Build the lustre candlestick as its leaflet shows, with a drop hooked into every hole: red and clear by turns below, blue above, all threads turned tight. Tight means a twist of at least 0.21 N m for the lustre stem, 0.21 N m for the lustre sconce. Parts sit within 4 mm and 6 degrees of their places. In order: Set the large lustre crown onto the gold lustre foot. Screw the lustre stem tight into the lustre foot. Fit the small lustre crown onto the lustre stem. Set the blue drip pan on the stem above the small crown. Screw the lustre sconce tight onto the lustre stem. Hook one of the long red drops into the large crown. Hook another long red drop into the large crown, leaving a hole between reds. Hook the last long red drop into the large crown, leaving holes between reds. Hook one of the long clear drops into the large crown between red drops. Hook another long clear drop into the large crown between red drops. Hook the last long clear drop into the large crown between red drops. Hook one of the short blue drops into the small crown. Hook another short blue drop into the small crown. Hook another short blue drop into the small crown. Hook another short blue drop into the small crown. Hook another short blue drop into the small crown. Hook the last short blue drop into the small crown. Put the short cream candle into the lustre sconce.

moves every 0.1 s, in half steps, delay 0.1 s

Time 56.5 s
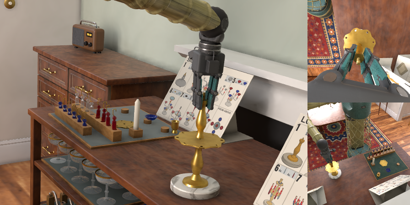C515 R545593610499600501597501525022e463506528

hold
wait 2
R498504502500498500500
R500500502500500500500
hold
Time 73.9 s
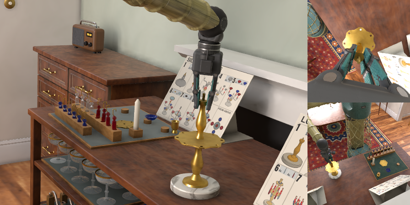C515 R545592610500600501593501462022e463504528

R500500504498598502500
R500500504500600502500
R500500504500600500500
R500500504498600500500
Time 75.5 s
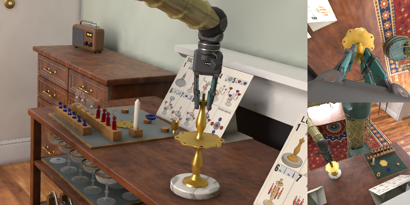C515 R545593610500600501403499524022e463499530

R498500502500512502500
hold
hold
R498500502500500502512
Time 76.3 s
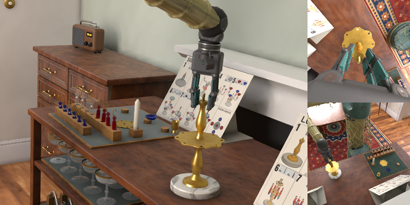C515 R545592610499600501406499534034e463498530

R500500502500440500500
R498502500500412500500
R498500500502402500500
R498500502502402500500
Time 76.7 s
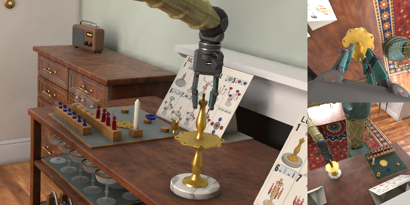C515 R545593610499600500401499487034e463500530

R498500502502402498500
R498502502502400498500
R498502500500400500500
R498502500500402500500e498510494
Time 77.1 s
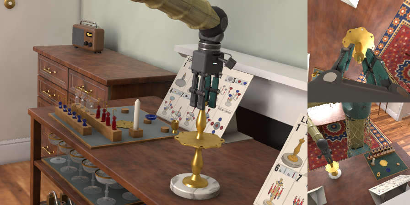C515 R545592610499600501437500422034e463501529

R500500502502402500500
R500500500502400500500
R498500500502400500500
R498502502502402500500
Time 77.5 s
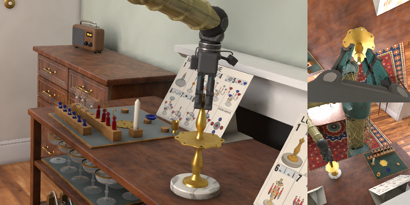C515 R545592610499600500507501400034e463503529

R498500502502402498500
R498500502502402498500
R498500500500400500500
R498502500500400500500
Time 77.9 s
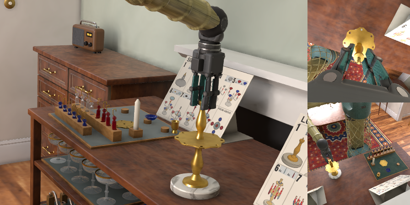C515 R545592610499600501573501432034e463503528

R500502502502402500500e498506496
R500500502502402500500
R498500502502400500500
R498500502502400500500
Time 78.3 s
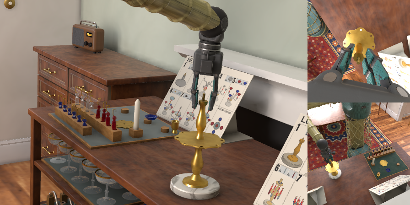C515 R545592610499600501600501501034e463504528

R498502502500402500500
R498502502500402498500
R498502502502400500500e496508492
R498500500502400500500
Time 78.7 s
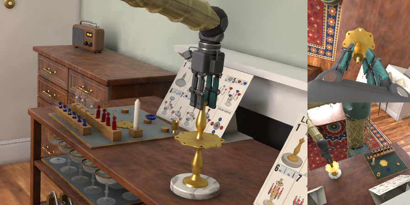C515 R545592610499600500572500569034e463506528

R500500500502402500500
R500500502500402500500
R498500502500402498500
R498500502502400498500
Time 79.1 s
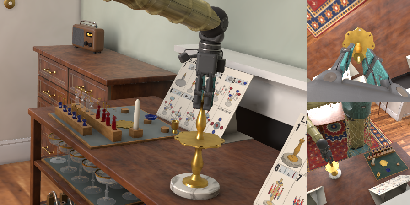C515 R545592610499600500506500600034e463506528

R498500500502408500500
R500502500500444500500
R500502502500480500500
hold
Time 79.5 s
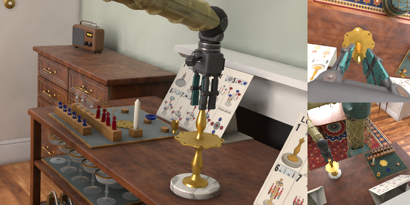C515 R545593610499600500454499589034e463506528

R498500502500500500466
hold
hold
hold
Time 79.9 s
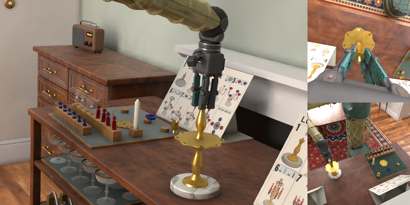C515 R545592610499600501453499588023e463506527

R498500502500508500500
R498500502500542500500
R498500502498580500500e500500500
R498500502498596500500
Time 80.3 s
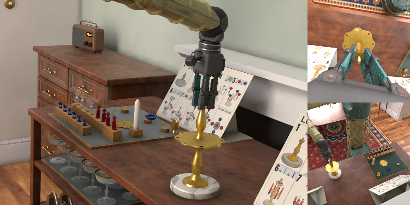C515 R545593610499600501474499597022e463506527

R498500502498598500500
R498500504498600500500
R498500504498600502500
R498500504498598502500
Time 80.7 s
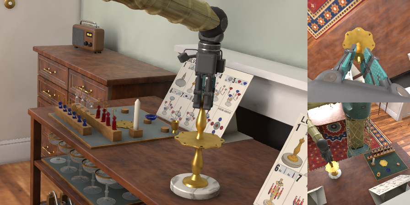C515 R545593610499600501547499588022e463506527

R498500504498598502500
R498500504498600502500e502498502
R498500504498600502500
R498500504498598502500
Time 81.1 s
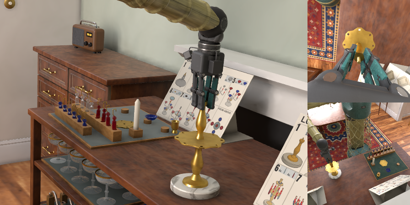C515 R545593610500600501595500532022e463505527

R498500504498598502500
R500500504498600502500
R500500504498600502500
R500500504498600502500
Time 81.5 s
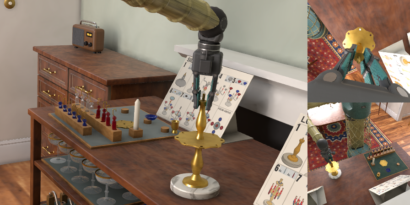C515 R545593610499600501591501459022e463503528

R500500504498600502500e500496502
R500500504498598500500
R500500502498598500500
R500500502498600500500
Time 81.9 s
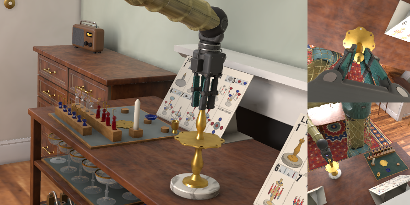C515 R545593610499600501539501408022e463503528

R500500502498600500500
R500500502498598500500
R500500502496598500500e500494502
R500500502496600502500
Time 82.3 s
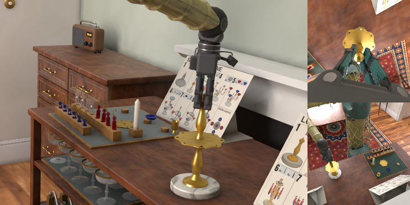C515 R545593610499600501465501406022e463502529

R500498502498600502500
R500498502498600502500
R498498502498598502500
R498498502498598502500e502494504
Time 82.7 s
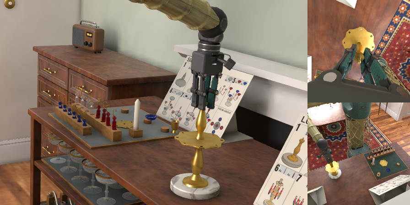C515 R545593610500600501410500456022e463500529

R498498502498600502500
R498498502498600502500
R498498502498574502500
R498498502498532502500
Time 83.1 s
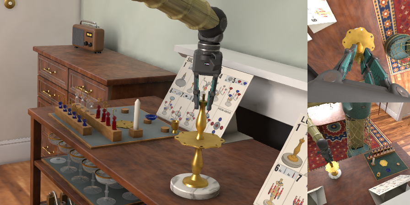C515 R545593610500600501404500527022e463499529

hold
R498498502500500502500
hold
R498498502500500502512
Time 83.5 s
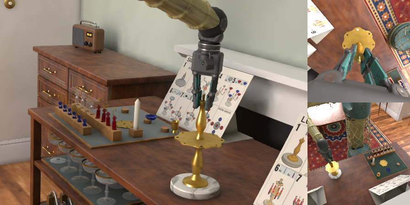C515 R545593610499600500406499534022e463499530

hold
hold
hold
hold
R498502502500474500500
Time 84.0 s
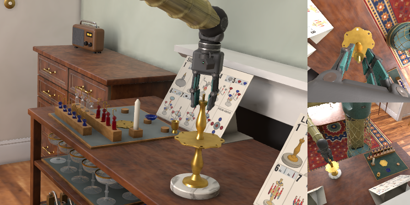C515 R545592610499600501406499534034e463499530

R498502502500434500500
R498500502502408500500
R500500500502402500500e496508492
R500500500502402498500
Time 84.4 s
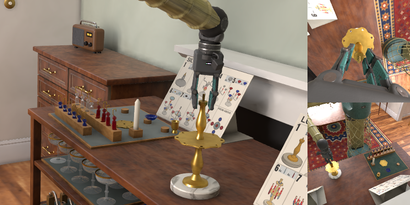C515 R545592610498600501401499483034e463500530

R498502500502400498500
R498502502502400500500
R498502502500400500500
R498500502500402500500
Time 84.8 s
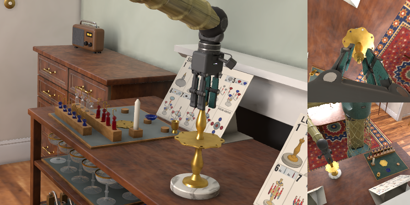C515 R545593610499600501440500420034e463501529

R498500500502402500500
R498500500502400500500e496508492
R498500502502400498500
R500502502502402500500
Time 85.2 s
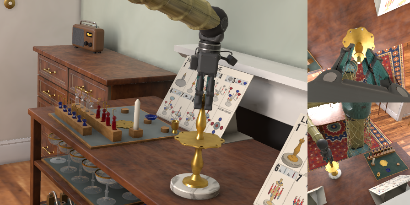C515 R545592610499600500511501401034e463503529

R500500502502402500500
R498500502500400500500
R498500500500400498500
R498502500502402500500
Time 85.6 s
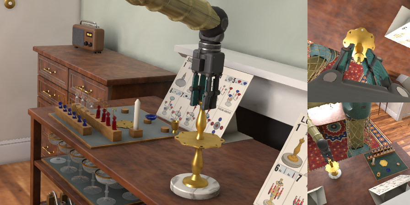C515 R545592610499600500576501435034e463503529

R498502500502402500500e498508494
R500500502502400500500
R498500502502402500500
R498502502500402500500
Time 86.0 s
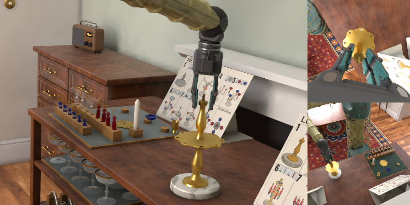C515 R545592610499600501600501505034e463505528

R498500502500400498500
R500500502502400500500
R500500500502402500500
R498502502502402500500e500508498
